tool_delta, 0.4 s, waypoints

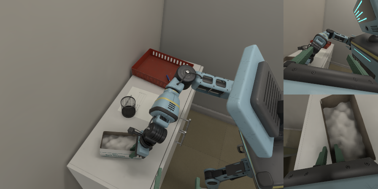R -33 913 414, -50 87 -3, 8 8 99, 24. L 125 649 213, 22 6 97, 97 5 -23, 110. Camera 978, 1 76 65, 100 -1 0

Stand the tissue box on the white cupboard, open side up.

R509502460501501500554 L500500501
